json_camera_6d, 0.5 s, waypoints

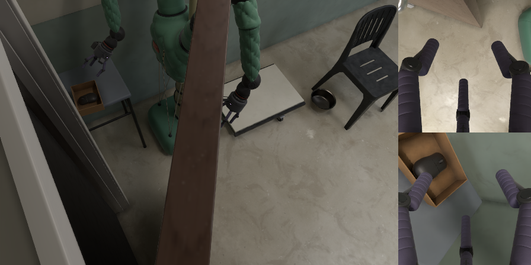R -572 -335 1585, -67 66 34, -49 -5 -87, 83. L 111 -57 1378, -41 64 65, -61 -72 32, 71. Camera 2230, 6 -47 -88
{"right": {"position": [-0.572, -0.335, 1.585], "rotation": [0.556, 0.750, -0.358, -0.489, -0.053, -0.871], "gripper": 0.083}, "left": {"position": [0.111, -0.057, 1.378], "rotation": [-0.673, 0.265, -0.691, -0.614, -0.721, 0.322], "gripper": 0.071}}

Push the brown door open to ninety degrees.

{"right": {"position": [-0.572, -0.335, 1.585], "rotation": [0.556, 0.750, -0.357, -0.489, -0.052, -0.871], "gripper": 0.083}, "left": {"position": [0.042, -0.120, 1.398], "rotation": [-0.904, 0.165, -0.394, -0.382, -0.726, 0.572], "gripper": 0.071}}
